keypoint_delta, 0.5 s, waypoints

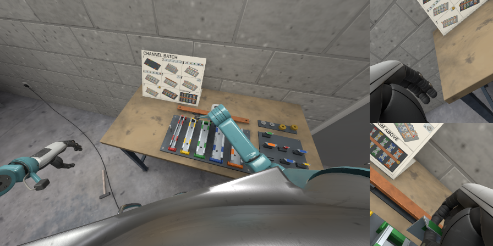R 155 555 421, 3 99 11, 31 -11 95, 0, tips 18 40 106, 19 55 107, 7 44 66. L -460 502 179, 0 99 14, -1 14 -99, 50, tips 15 -14 125, 21 -79 126, 4 -79 125. Base. Head -15 55. Camera 639, 0 82 57, 100 0 0

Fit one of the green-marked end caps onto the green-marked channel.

R479514507498500502503498510t500501499i500500500m500500500 L500500500501500495501499504t500500500i500501500m500499500 B500500500
